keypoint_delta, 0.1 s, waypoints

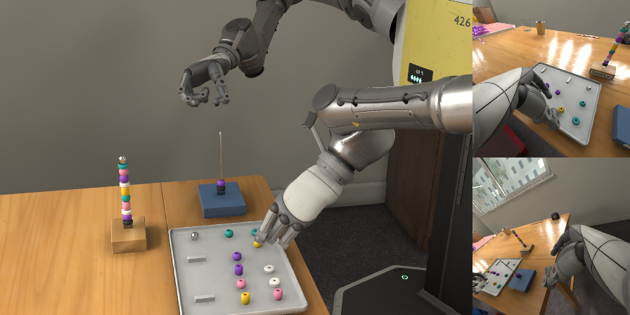R -64 478 1306, 15 53 -83, -98 0 -18, 15, tips 16 29 122, 18 73 123, 7 47 80, -11 44 71. L 53 575 943, -41 85 32, 53 -6 85, 13, tips 16 -30 122, 18 -71 124, 6 -47 80, -11 -43 71. Base. Camera 617, 0 42 91, 100 0 0

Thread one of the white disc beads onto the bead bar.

R500499500504501501495501500t500500500i500500500m500500500r500500500 L510498471505500504499501498t500500500i500500500m500500500r500500500 B500500500
